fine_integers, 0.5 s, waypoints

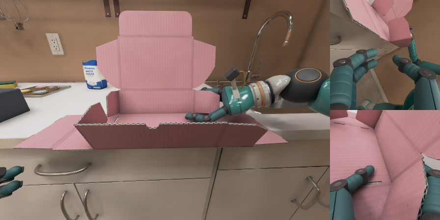R 519 -95 933, 36 86 -36, 91 -24 32, 51, tips 0 -29 144, 12 40 147, -12 39 146. L 332 232 910, 49 -87 -9, -48 -35 80, 28, tips 0 23 146, 12 -22 146, -12 -22 146. Base. Head -3 24. Camera 200 -4 1071, 92 -4 -40, -5 -100 0
51913,-9504,93297,-16405,-15748,-14280,5116,0,-2868,14388,1151,4010,14700,-1152,3906,14637,33204,23157,90971,17340,-1058,8540,2777,0,2313,14554,1152,-2180,14620,-1151,-2167,14645,0,0,0,-468,4129

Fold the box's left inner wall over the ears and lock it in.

51835,-9672,91983,-16519,-15992,-14136,5492,0,-3489,14545,1152,3558,14659,-1152,3917,14642,34621,27075,87874,16269,4843,5464,2812,0,2347,14549,1152,-2110,14614,-1152,-2188,14643,16,1,5,-467,4127
